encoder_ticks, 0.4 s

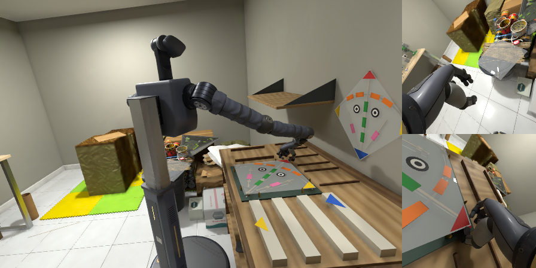R joints 47 35 -22 24 79 -88 -118, 541 -432 874, 4 4 -100, 7 100 4, 14, tips 17 26 107, 17 67 108, 6 44 74, -10 41 66, -22 39 60. L joints 69 77 -83 122 53 -108 134, 400 440 1064, 0 0 -100, 0 -100 0, 33, tips 15 -23 125, 24 -71 126, 6 -71 125, -10 -40 66, -21 -39 59. Torso joints 842. Base. Camera -640 -823 1427, 71 65 -27, 65 -76 -11
2581,2450,1800,2325,2945,1044,706,14,17,26,107,17,67,108,6,44,74,-10,41,66,-22,39,60,2833,2922,1101,3441,2646,821,3576,33,15,-23,125,24,-71,126,6,-71,125,-10,-40,66,-21,-39,59,842,0,0,2048

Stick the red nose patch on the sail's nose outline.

2588,2447,1798,2314,2942,1044,702,15,17,25,106,17,68,108,6,44,73,-10,41,65,-21,39,60,2833,2922,1101,3441,2646,821,3576,33,15,-23,125,24,-70,126,6,-70,125,-10,-40,66,-21,-39,59,842,0,0,2048
